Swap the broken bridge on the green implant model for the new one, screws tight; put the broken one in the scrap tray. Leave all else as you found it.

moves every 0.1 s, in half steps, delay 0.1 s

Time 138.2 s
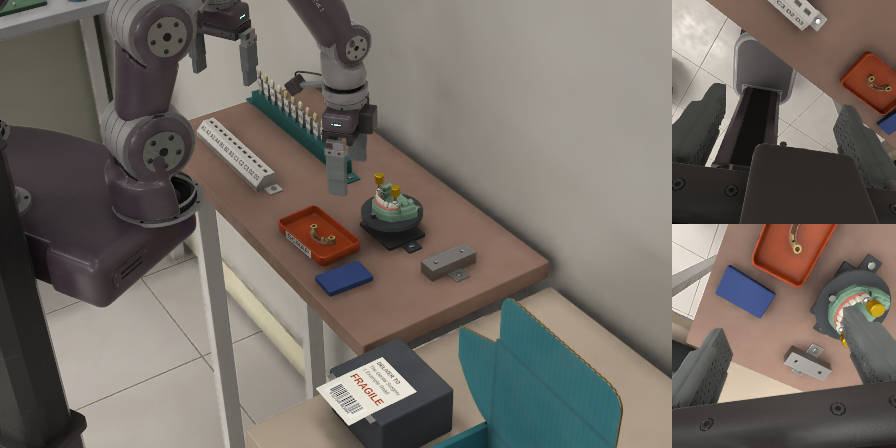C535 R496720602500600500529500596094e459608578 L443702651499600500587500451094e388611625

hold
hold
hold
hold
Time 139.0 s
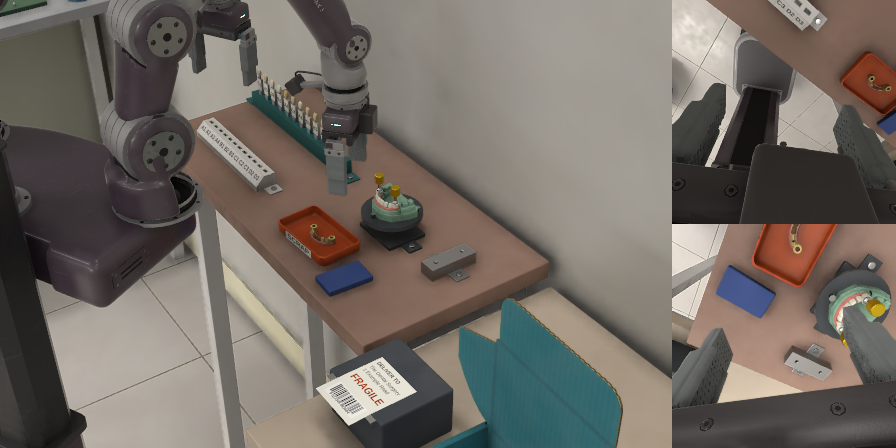C535 R496720601500600500530500596094e459608578 L443702651499600500587500451094e388611625

done
